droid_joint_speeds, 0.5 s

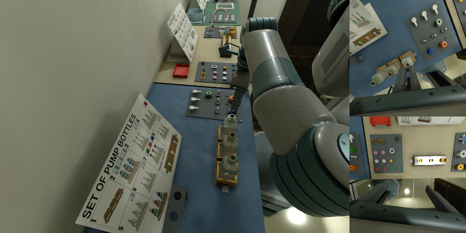R joints -17 127 19 125 -60 70 -139, 440 -381 277, 0 0 -100, 0 -100 0, 128. L joints 103 61 -89 137 -77 94 -115, 412 281 210, 0 0 -100, -19 -98 0, 12. Torso joints 700. Base. Camera 442 742 662, 28 -58 -77, -93 -36 -7

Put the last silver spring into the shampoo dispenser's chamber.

[0.00, 0.00, 0.00, 0.00, 0.00, 0.00, 0.00, 0.00, -0.10, 0.01, -0.12, 0.04, -0.19, -0.11, 0.01, 1.00, -0.001, 0.000, 0.000, 0.000]
